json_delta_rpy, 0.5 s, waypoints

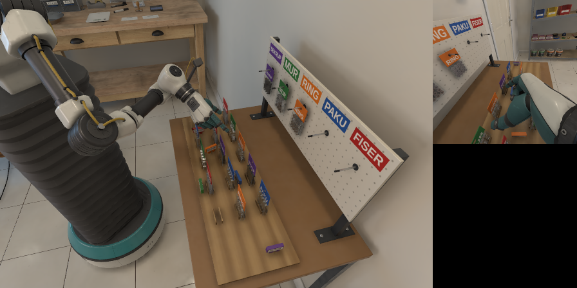R 317 -574 192, 54 -45 -71, -64 -77 0, 59, tips 15 -4 125, 15 97 126, 6 44 74, -10 40 66, -22 39 60. Base. Camera -199 -936 716, 56 42 -71, 60 -80 -1

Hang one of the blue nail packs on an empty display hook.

{"arm": {"position": {"x": -36.3, "y": 144.9, "z": -39.8}, "index": {"index_x": 0.3, "index_y": 0.9, "index_z": 0.0}, "middle": {"middle_x": 0.0, "middle_y": 0.1, "middle_z": 0.0}, "ring": {"ring_x": 0.0, "ring_y": 0.1, "ring_z": -0.6}, "little": {"little_x": 0.2, "little_y": 0.0, "little_z": 0.1}}, "base": {"forward": 0.0, "left": 0.1, "turn_left": 0.0}}
